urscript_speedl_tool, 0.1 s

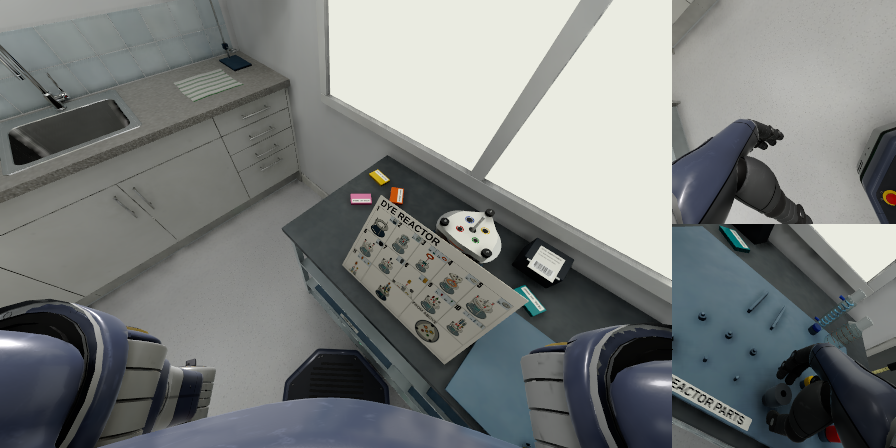R 572 719 -238, 0 100 0, 73 0 68, 42, tips 15 18 124, 24 75 125, 7 75 125, -10 40 66, -22 39 59. L -467 976 -56, 43 81 -40, 71 -57 -41, 96, tips 15 12 123, 21 -106 124, 4 -106 125, -13 -107 122, -28 -104 102. Base. Camera 1570, 0 82 57, 100 0 0

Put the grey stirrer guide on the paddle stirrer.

speedl(in_tool([0.000, 0.000, 0.000, 0.00, 0.00, 0.00]), a=5) # right
rq_move(167) # right
set_thumb([0.000, 0.000, 0.000]) # right
set_index([0.000, -0.009, 0.000]) # right
set_middle([0.000, 0.000, 0.000]) # right
set_ring([0.000, 0.000, 0.000]) # right
set_little([0.000, 0.000, 0.000]) # right
speedl(in_tool([0.000, 0.000, 0.000, 0.00, 0.00, 0.00]), a=5) # left
rq_move(0) # left
set_thumb([0.000, 0.000, 0.000]) # left
set_index([0.000, 0.000, 0.000]) # left
set_middle([0.000, 0.000, 0.000]) # left
set_ring([0.000, 0.000, 0.000]) # left
set_little([0.000, 0.000, 0.000]) # left
set_base([0.000, 0.000, 0.00])
